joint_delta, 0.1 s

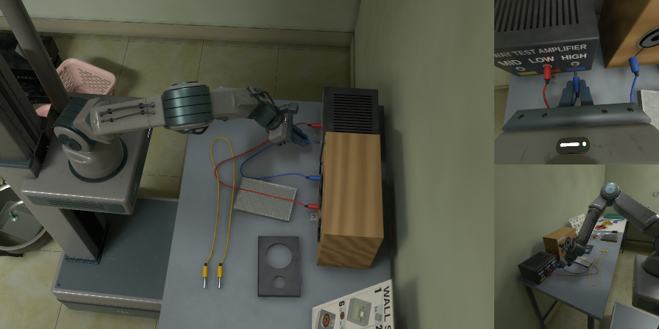R joints 17 52 45 118 -128 45 -58, 625 148 854, 67 1 -74, 2 -100 1, 12. Torso joints 519. Camera 602 -754 2252, -8 50 -86, 99 11 -3

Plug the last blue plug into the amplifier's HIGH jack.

R495504494479511491487488
